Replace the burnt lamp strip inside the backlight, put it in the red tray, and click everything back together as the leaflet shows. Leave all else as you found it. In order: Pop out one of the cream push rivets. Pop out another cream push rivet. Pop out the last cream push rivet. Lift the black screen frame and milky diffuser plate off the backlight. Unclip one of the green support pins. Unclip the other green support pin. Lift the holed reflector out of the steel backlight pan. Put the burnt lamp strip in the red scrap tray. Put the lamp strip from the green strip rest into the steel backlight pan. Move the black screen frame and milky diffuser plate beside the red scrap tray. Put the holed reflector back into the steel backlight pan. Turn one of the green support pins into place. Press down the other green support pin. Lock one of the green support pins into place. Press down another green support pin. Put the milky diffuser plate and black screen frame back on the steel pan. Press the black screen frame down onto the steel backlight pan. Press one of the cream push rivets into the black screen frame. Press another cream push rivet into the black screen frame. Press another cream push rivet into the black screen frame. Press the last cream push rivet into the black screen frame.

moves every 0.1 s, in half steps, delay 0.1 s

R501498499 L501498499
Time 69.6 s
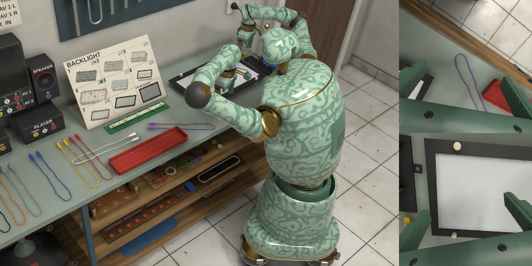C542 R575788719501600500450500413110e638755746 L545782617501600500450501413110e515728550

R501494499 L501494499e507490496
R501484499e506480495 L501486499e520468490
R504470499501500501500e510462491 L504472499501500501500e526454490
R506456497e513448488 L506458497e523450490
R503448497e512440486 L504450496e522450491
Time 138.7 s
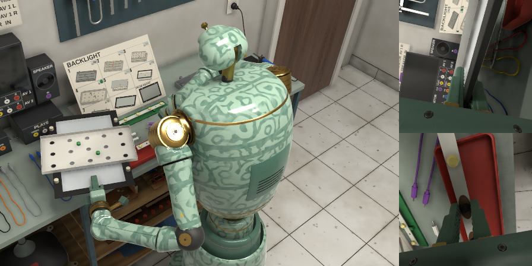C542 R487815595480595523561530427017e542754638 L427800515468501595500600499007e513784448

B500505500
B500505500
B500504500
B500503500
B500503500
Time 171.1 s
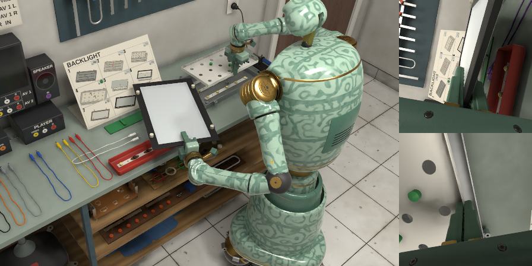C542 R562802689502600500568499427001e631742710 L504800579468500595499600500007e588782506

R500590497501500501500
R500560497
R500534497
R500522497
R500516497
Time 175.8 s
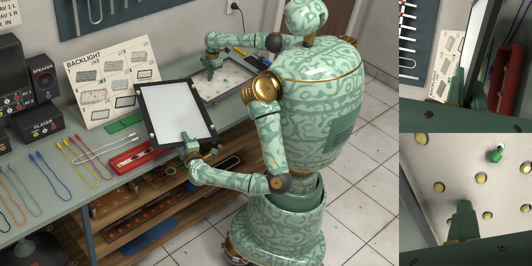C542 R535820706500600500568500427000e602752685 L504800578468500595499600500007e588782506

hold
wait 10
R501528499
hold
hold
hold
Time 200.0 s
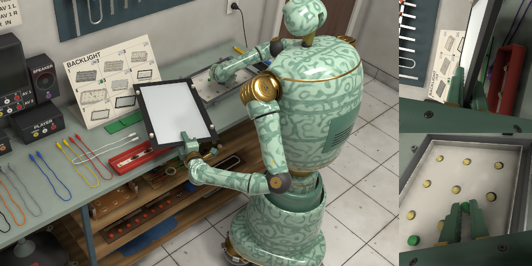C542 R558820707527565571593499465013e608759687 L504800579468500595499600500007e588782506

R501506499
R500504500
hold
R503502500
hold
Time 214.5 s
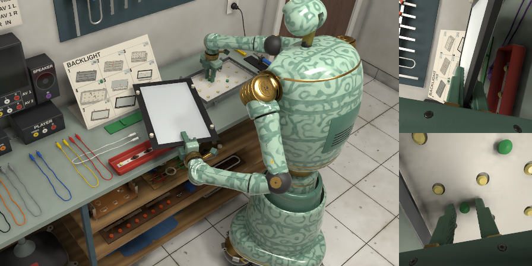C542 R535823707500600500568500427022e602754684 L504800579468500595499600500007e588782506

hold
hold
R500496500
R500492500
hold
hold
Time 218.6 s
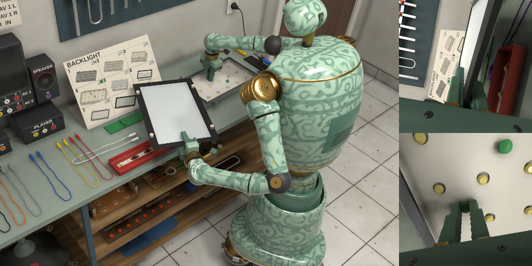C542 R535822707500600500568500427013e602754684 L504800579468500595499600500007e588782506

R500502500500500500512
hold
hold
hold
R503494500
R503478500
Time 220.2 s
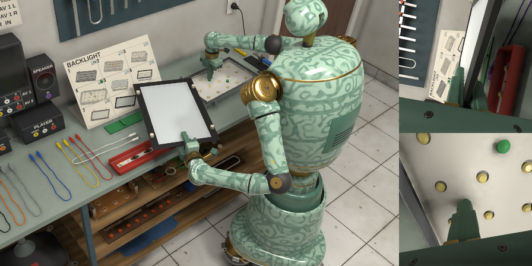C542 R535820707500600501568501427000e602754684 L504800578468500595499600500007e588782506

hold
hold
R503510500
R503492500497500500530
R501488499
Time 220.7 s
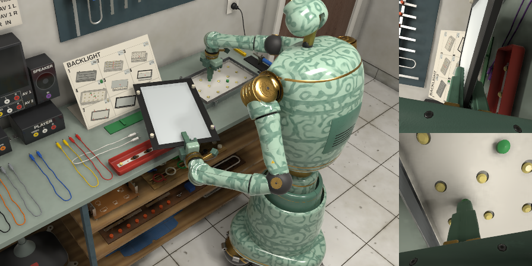C542 R535820707500600501568500427000e602754684 L504800578468500595499600500007e588782506

R503488500
R501494499
R500500500
R500514500
R501524499
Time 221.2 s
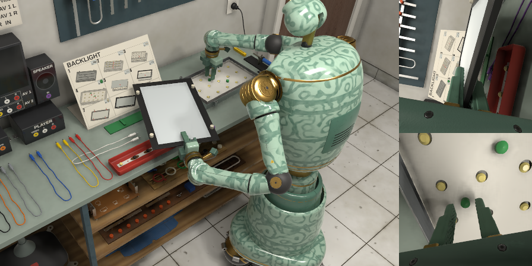C542 R535819707500600500568500427030e603754685 L504800579468500595499600500007e588782506

R501520499
hold
hold
R501498499501500501470
R501496499
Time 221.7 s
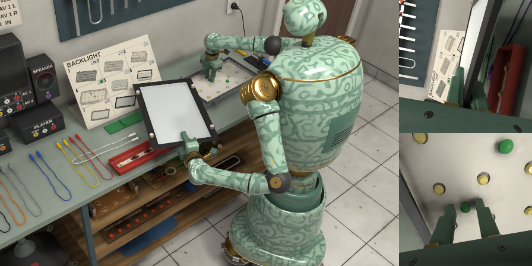C542 R535822707500600500568500427030e602755683 L504800579468500595499600500007e588782506

R501494501500500500500
hold
hold
hold
hold
hold
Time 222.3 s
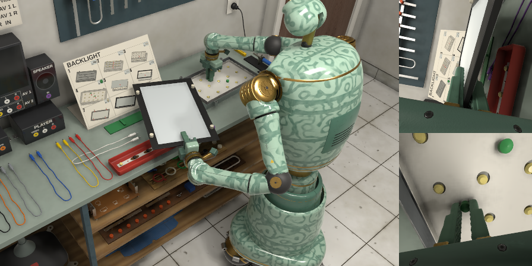C542 R535822707500600500568500427013e603755684 L504800579468500595499600500007e588782506

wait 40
R501498501
R503500500501500499516
R503502500
hold
hold
R501492501500500500504
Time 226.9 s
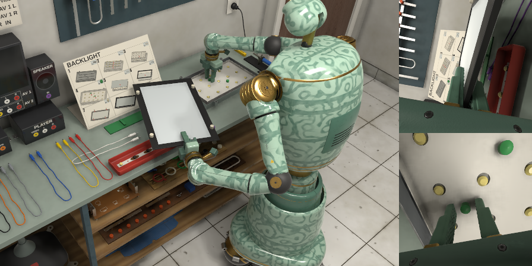C542 R535823707500600500568500427029e602755683 L504800579468500595499600500007e588782506

R514466509
R531436520e552490561
R554430534e569488575
R566438544499500501500e574488570
R572446547e575488561
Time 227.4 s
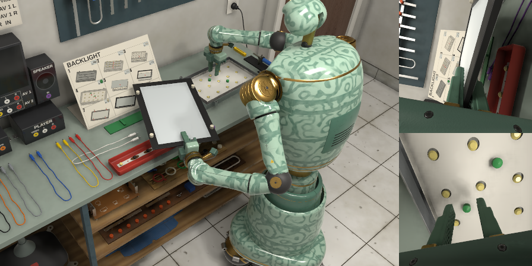C542 R541812711500600501568500427033e611753694 L504800579468500595499600500007e588782506

R573446549
R575446547
R572444547499502499500
R573444549
R573444549
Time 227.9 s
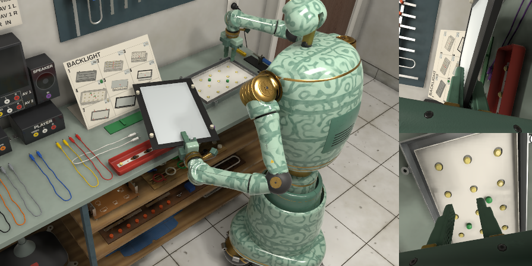C542 R559798723499600500568501427033e630749708 L504800579468500595499600500007e588782506

R573444549
R573446546
R573444546
R569448544
R544466530
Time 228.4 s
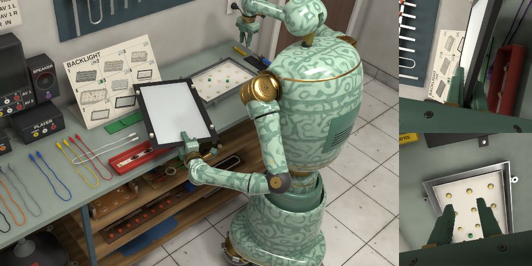C542 R578784736500600500568500426033e646742714 L504800579468500595499600500007e588782506

hold
hold
R501498499
hold
hold
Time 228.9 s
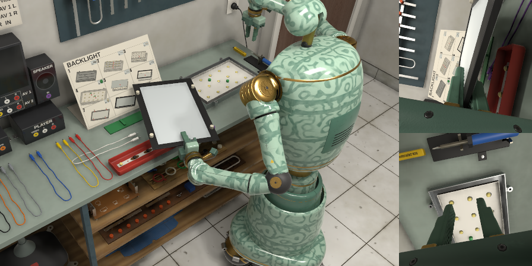C542 R583780740500600500568500426033e650739715 L504800579468500595499600500007e588782506

hold
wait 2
L522496523504516501500
L545496546503532500500
L550494563503538500500
L545496568504536501500
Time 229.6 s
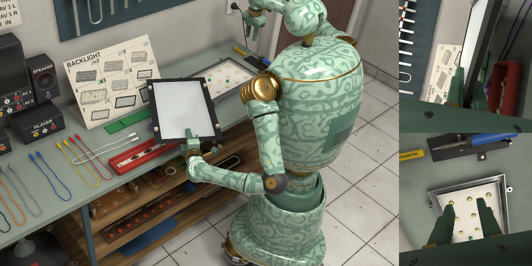C542 R583780740500600500568500426033e650739715 L510800585483501599500600500007e584781505

L541494578506536500500
L535496586506538500500
L530496596504538501500
L523496603504536501500
L516496608504532499500
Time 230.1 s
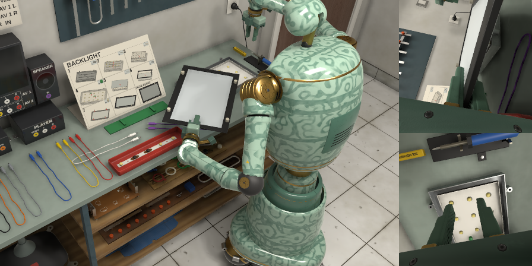C542 R583780740500600500568500426033e650739715 L519800608519500598500600500007e565786507

L512494606504530499500
L508496608503528500500
L504496606500526503500
L501498606497526503500
L499498607494524503500
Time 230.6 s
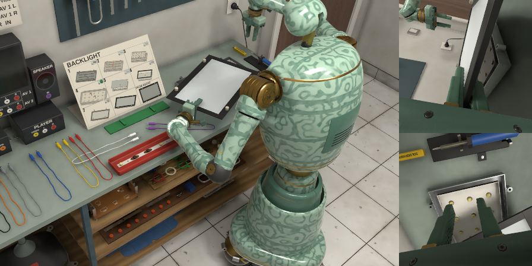C542 R583780740500600500568500426033e650739715 L521800637546503589498600498007e538793526

L496498607493522504500
L495498609494520506500
L494496607496520504500
L492496609496518504500
L491496610497518506500
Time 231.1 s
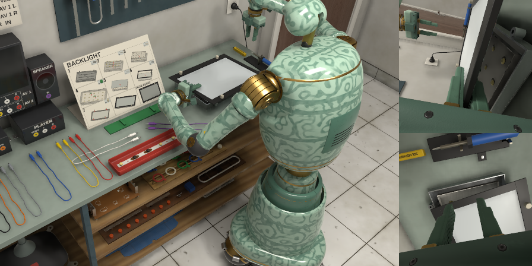C542 R583780740500600500568500426033e650739715 L521801666565513575492599490007e520791557

L491496605497516506500
L495494566499508501500
L500494525
hold
hold
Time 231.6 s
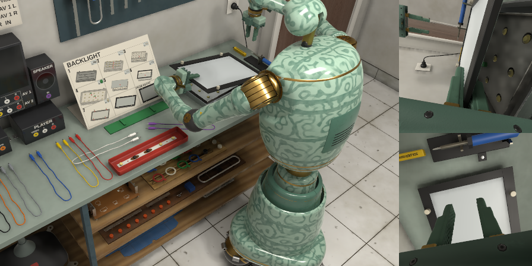C542 R583780740500600500568500426033e650739715 L519802683571519568486598487007e516784583

hold
hold
hold
L503494500
L507488501
L511484503
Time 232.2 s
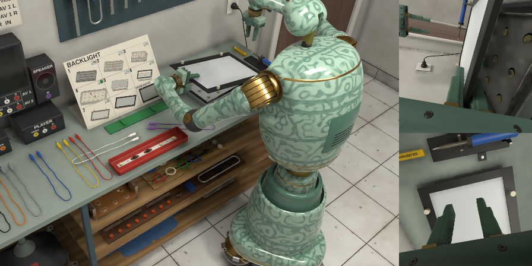C542 R583780740500600500568500426033e650739715 L520801683571519568486598487007e516784583

L508488500
hold
hold
hold
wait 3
L500500497
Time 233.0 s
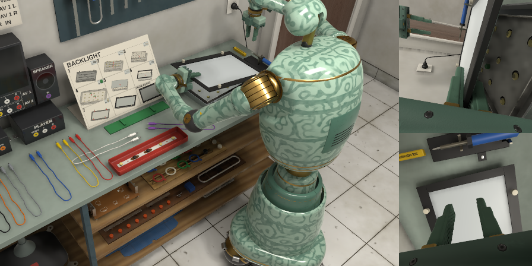C542 R583780740500600500568500426033e650739715 L521800683571519568486598487007e516784583

L497504497
L497508497
L500506500
L501506499
L501504499
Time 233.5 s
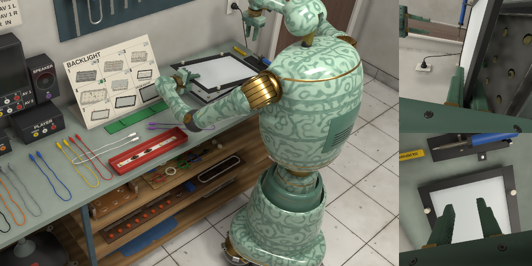C542 R583780740500600500568500426033e650739715 L520802683571519568486598487007e516784583

L501506499
L501506499
L501504499
L501500499501500501519
L500498497
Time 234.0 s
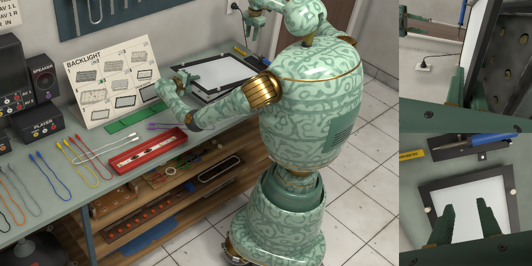C542 R583780740500600500568500426033e650739715 L520804683571517568488598488007e517784584

L499498496501502501535
hold
L499498499500500500500
hold
hold
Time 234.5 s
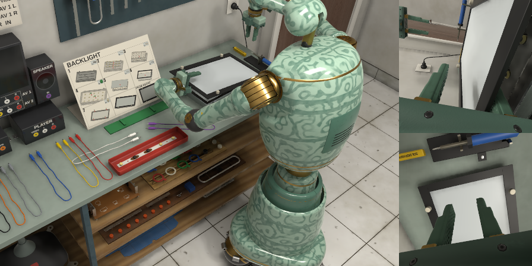C542 R583780740500600500568500426033e650739715 L520804683572517567487599488050e517784584

R499544501504500496466 L500498497
R497590503509500492500
R496614501510500490500
R496610501510500490500
R497608500507500493500
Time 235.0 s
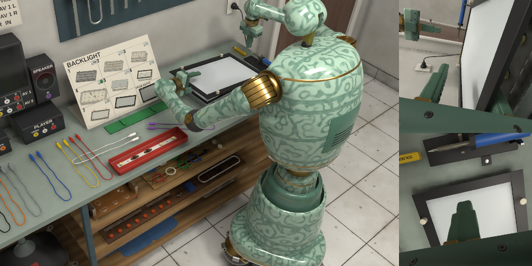C542 R583795740505600504568500426000e648747714 L520804683572517568488599488050e517784584

R500600500 L501498499
R501574499
R503546500
R501528501
R501520501 L499498496
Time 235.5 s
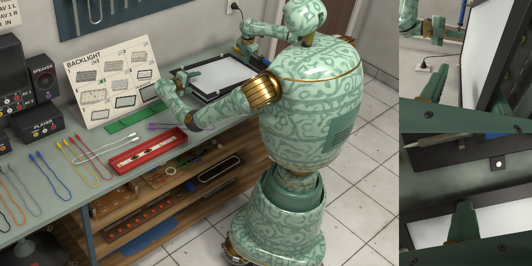C542 R583817741508599507568499426000e645758710 L520804682572517568487598488050e517784584

R503518500 L486500486
L472500477
L465500470
L465500470500500500520
L476500481
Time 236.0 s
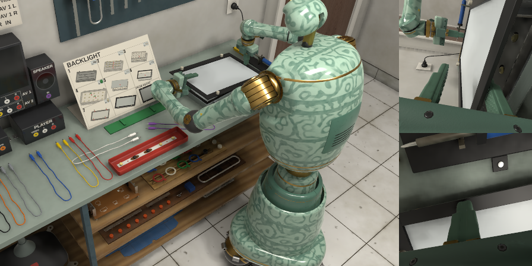C542 R583818741507599507568500426000e645758709 L516804678572517568488599488050e516784581

L492500494
hold
L499500501500500500518
L499498501
L499498501500500500520
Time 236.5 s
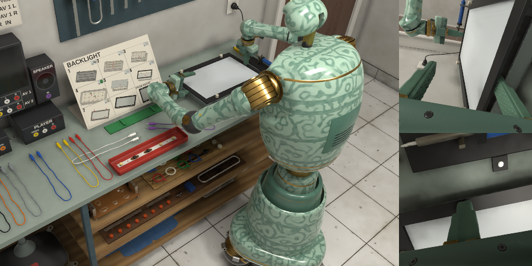C542 R582818741507599507568500426000e645758709 L513804675572517568488599489089e514783580

hold
L499500501499500501500
L501506504493500507500
L504514507487500513500
L508516509486500517500
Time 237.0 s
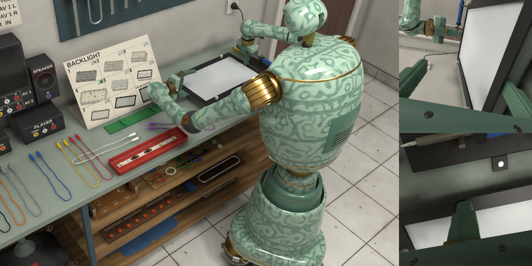C542 R582818741507599507568500426000e645758709 L513805675571520567486598487109e514783580

L508518509486500517500
L508516509486500517500
L508516509484500515500
L507516510484500515500
L507516510486500514500
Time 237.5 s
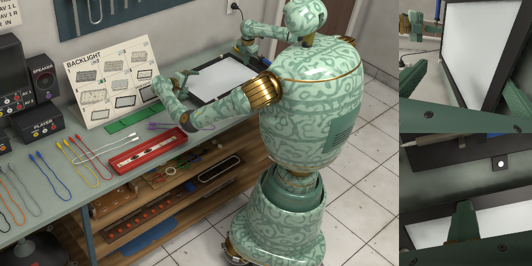C542 R582818741507599507568500426000e645758709 L515809677567539563471592473109e512781580

L506510506491500508500
hold
hold
hold
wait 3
L501500501
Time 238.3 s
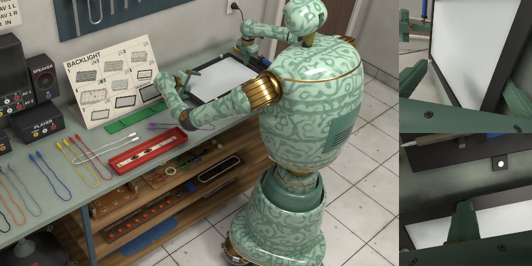C542 R582818741507599507568500426000e645758709 L516811678564547560465588468109e512780580

hold
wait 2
L472482483499500507500
R504510499501502499500 L449464469496498513491
R503478494501506499500 L449466483494494523500
R503444489500512500500 L466480508491490531500
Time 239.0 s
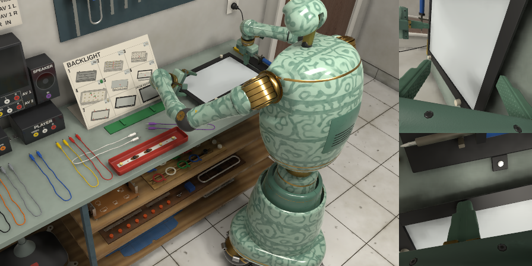C542 R583818740508599507567500426000e645758709 L509807674560553560460585465100e509778577

R506442480501522501500 L477484520491490537500
R509466472501532501500 L479484521491490537500
R507486470500536503500 L477488522491490537500
R509492472500538503500 L480492525491488537500
R510494470497538503500 L486492525491488537500
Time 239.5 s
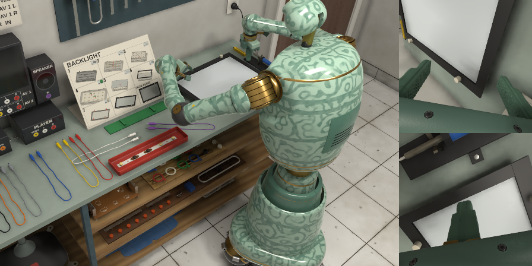C542 R584809735507600506547502412000e650754712 L502803680534574558439565454100e504772578

R510492470497538503500 L491494525491490537500
R510492470500538503500 L496498527491490537500
R509494469500538503500 L498500530490490538460
R507494470500538503500 L505504534490490538460
R509494472500536503500 L511508534491488537460
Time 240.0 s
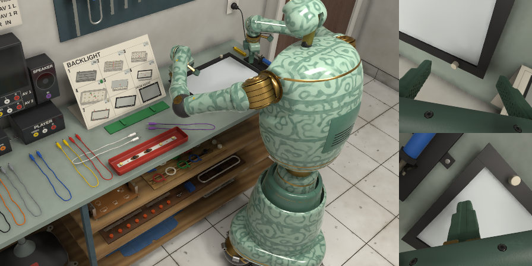C542 R586807727506600504513503401000e654752713 L501803687501585553426536443082e504768585

R509492472500536503500 L513510533491488537460
R510494470499536504500 L513508533491490537460
R509494472499538504500 L514508534491490537471
R509494472499538501500 L515508533491490534500
R507492470499536501500 L510504521496492521500
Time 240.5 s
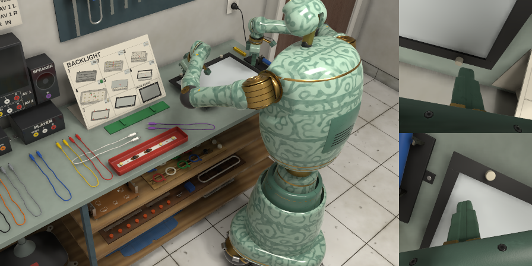C542 R589805720504600502479503402000e659750714 L504806696468584544425506434000e511767599

R509492469500536503500
R509492469500538503500 L500500497
R507494470499538504500
R509494472499538504500 L501500499499500501500
R509492472500538503500
